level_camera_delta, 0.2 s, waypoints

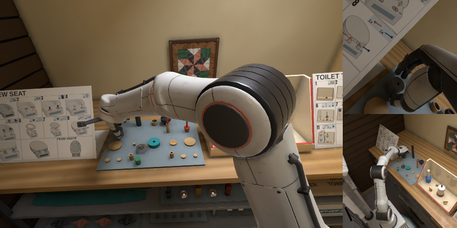R -277 483 634, -9 97 23, -31 -25 92, 53, tips 21 29 176, 33 104 178, 9 104 178, -14 57 93, -30 55 85. Base. Camera 531, -3 54 84, 100 5 0

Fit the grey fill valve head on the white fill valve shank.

R500509500501500500499t500500500i500500500r500500500l501500500 B500500500
